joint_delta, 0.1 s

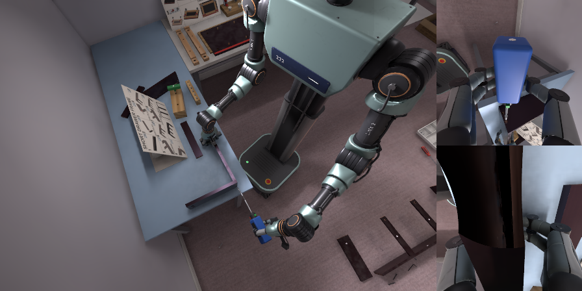R joints -5 -2 88 -2 -84 17, 384 -222 10, -1 0 -100, 96 -29 -1, 9, tips 0 -15 129, 12 11 130, -12 11 130. L joints 6 16 79 39 -68 152, 526 275 74, 34 -34 -88, 86 -26 43, 35, tips 0 26 145, 12 -26 146, -12 -26 146. Torso joints 934. Base. Camera 630 217 1043, -23 -35 -91, -74 67 -7

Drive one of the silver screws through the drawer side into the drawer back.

R495501504506501505491t500522483i500481488m500481488 L497502505501498502485t500462481i500533485m500533485 B500500500
